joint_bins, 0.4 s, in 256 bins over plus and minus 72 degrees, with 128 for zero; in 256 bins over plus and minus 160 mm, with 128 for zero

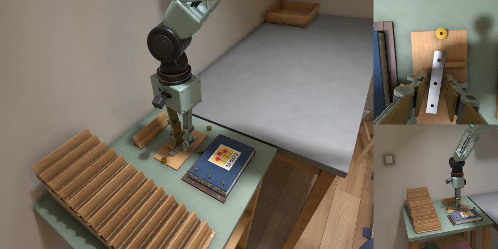R joints -5 58 81 0 41 115, 940 78 32, 0 0 -100, 94 -34 0, 31. Torso joints 163. Base. Camera 664 544 574, 36 -66 -66, -90 -42 -7

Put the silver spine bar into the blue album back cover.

128 128 128 128 128 128 0 128 128 128 128
